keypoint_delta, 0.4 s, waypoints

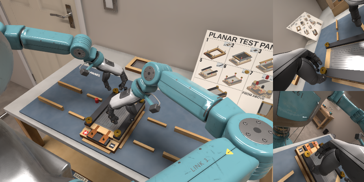R -47 520 428, 0 100 0, -99 0 12, 32, tips 14 23 124, 24 70 125, 6 70 125. L -90 532 616, -1 100 0, -97 -1 -23, 32, tips 15 -23 124, 24 -70 125, 6 -70 125. Base. Camera 614, 0 67 74, 100 0 0

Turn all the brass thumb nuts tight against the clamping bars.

R541500577492500490508500515t501500500i500500500m500500500 L500507501516500467488499529t501500500i500499500m500500500 B500499500
